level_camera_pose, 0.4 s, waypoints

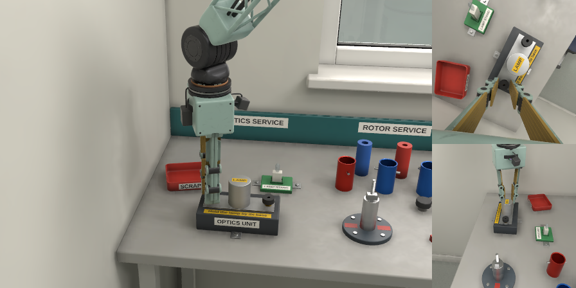R -14 665 1078, 0 100 0, 19 0 -98, 33. Base. Camera 745, 0 46 89, 100 0 0
R496666519500600500519500402033 B500500500

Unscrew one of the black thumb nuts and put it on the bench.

R496666519500600500454500411033
